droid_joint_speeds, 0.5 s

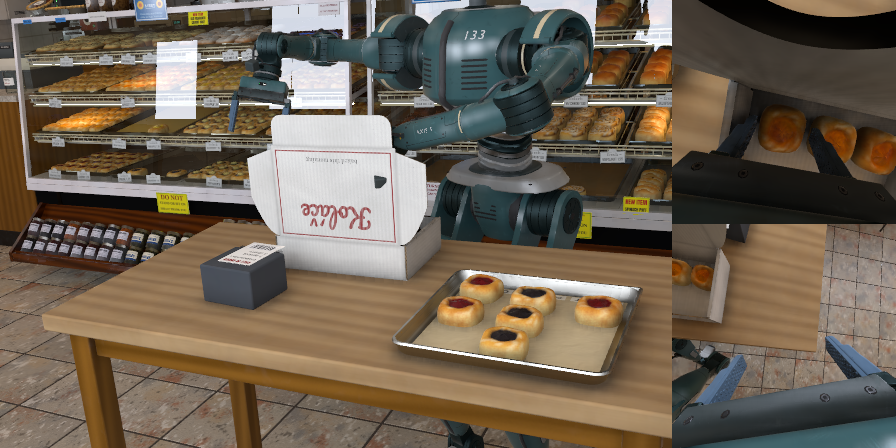R joints 91 100 -82 128 89 -73 -13, 375 -394 237, 42 10 -90, 62 -76 20, 110. L joints 81 22 -105 107 62 -80 111, 424 59 49, 25 9 -97, 35 -94 1, 73. Torso joints 407. Base. Camera 1472 1105 559, -63 -72 -29, -73 68 -8

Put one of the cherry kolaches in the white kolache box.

[0.00, 0.00, 0.00, 0.00, 0.00, 0.00, 0.00, 0.00, 0.23, 0.41, 0.10, 0.49, 0.18, -0.15, -0.03, 0.21, 0.001, 0.000, 0.000, 0.000]
